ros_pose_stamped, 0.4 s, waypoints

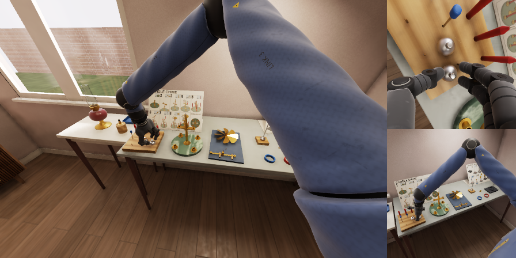R 802 177 860, 36 -2 -93, 72 -63 29, 25, tips 0 -25 176, 15 23 178, -15 24 178. Base. Head -7 34. Camera 144 -12 1376, 82 -10 -57, -12 -99 0
pose: {position: {x: 0.8019, y: 0.1768, z: 0.8605}, orientation: {x: 0.887, y: 0.422, z: 0.163, w: 0.088}}
gripper: {position: 0.0254}
thumb: {thumb_x: 0.0000, thumb_y: -0.0245, thumb_z: 0.1763}
index: {index_x: 0.0152, index_y: 0.0231, index_z: 0.1780}
middle: {middle_x: -0.0152, middle_y: 0.0237, middle_z: 0.1781}
base: {forward: 0.0000, left: 0.0000, turn_left: 0.000}
head: {pan: -0.125, tilt: 0.600}

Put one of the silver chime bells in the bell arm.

pose: {position: {x: 0.8044, y: 0.1773, z: 0.8612}, orientation: {x: 0.887, y: 0.422, z: 0.164, w: 0.088}}
gripper: {position: 0.0167}
thumb: {thumb_x: 0.0000, thumb_y: -0.0205, thumb_z: 0.1763}
index: {index_x: 0.0152, index_y: 0.0181, index_z: 0.1780}
middle: {middle_x: -0.0152, middle_y: 0.0187, middle_z: 0.1781}
